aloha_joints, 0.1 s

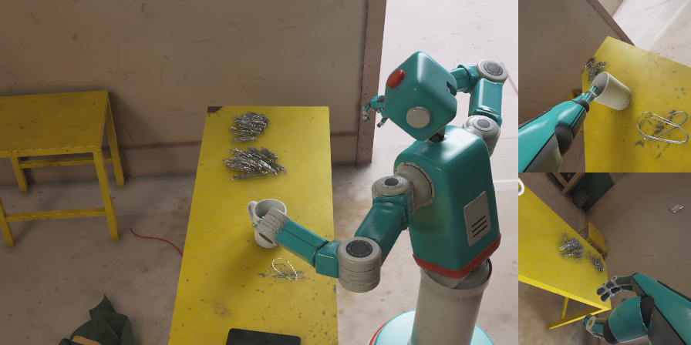R joints 116 66 -82 144 -121 75 -113, 369 -110 695, 20 6 -98, 94 26 21, 24, tips 10 14 82, 15 48 82, 5 48 83, -6 26 43, -14 26 39. L joints 98 120 -84 118 120 -53 -44, 274 331 631, 3 -2 -100, -84 54 -3, 19, tips 37 -69 49, 18 -95 64, 3 -101 66, -11 -96 64, -26 -80 58. Torso joints 23. Camera -598 1127 1857, 57 -50 -65, -67 -74 -2
[1.703, 2.093, -1.472, 2.061, 2.086, -0.926, -0.777, 0.31, 0.037, -0.069, 0.049, 0.018, -0.095, 0.064, 0.003, -0.101, 0.066, -0.011, -0.096, 0.064, -0.026, -0.080, 0.058, 2.028, 1.148, -1.431, 2.506, -2.105, 1.301, -1.968, 0.38, 0.010, 0.014, 0.082, 0.015, 0.048, 0.082, 0.005, 0.048, 0.083, -0.006, 0.026, 0.043, -0.014, 0.026, 0.039, 0.023]

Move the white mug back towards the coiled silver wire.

[1.605, 2.118, -1.546, 2.224, 1.886, -0.747, -0.574, 0.31, 0.037, -0.068, 0.050, 0.018, -0.095, 0.064, 0.003, -0.101, 0.067, -0.011, -0.095, 0.064, -0.026, -0.081, 0.057, 2.029, 1.148, -1.431, 2.506, -2.105, 1.301, -1.969, 0.38, 0.010, 0.014, 0.082, 0.015, 0.048, 0.082, 0.005, 0.048, 0.083, -0.006, 0.026, 0.043, -0.014, 0.026, 0.039, 0.022]
